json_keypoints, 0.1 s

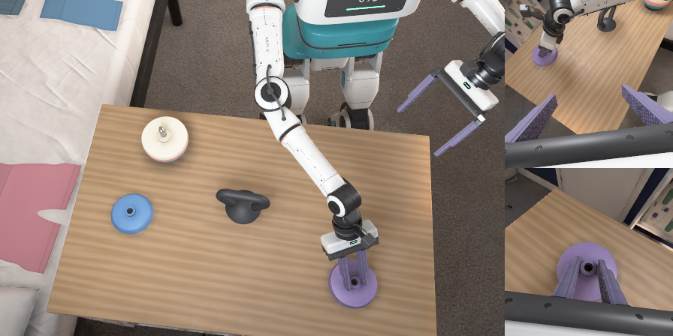R 780 -91 33, 62 14 -77, 23 -97 0, 33. L 465 89 241, 25 -52 -82, -90 -44 0, 128. Camera 920 -370 1229, -37 4 -93, 11 99 0
{"right": {"points": [706.1, -108.1, 125.7, 774.1, -64.8, 32.9, 786.2, -116.9, 32.9]}, "left": {"points": [434.7, 150.9, 339.1, 398.2, 56.4, 241.1, 531.3, 121.2, 240.7]}}

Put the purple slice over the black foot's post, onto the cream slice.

{"right": {"points": [706.9, -111.2, 124.7, 773.7, -67.2, 31.9, 786.8, -115.0, 31.9]}, "left": {"points": [435.3, 150.9, 338.9, 398.7, 56.3, 240.9, 531.8, 121.1, 240.5]}}
